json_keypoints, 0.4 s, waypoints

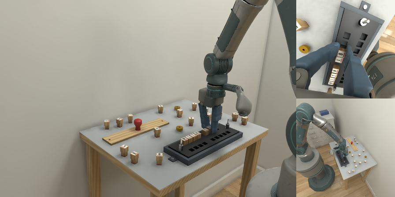R 414 -227 39, -3 1 -100, -100 9 3, 19. Camera -35 643 494, 63 -70 -34, -74 -67 2
{"arm": {"points": [417.3, -227.2, 158.6, 432.9, -228.2, 38.1, 394.5, -224.9, 39.3]}}

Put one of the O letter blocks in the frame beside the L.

{"arm": {"points": [417.6, -227.3, 156.7, 440.4, -228.9, 35.9, 387.2, -224.3, 37.6]}}
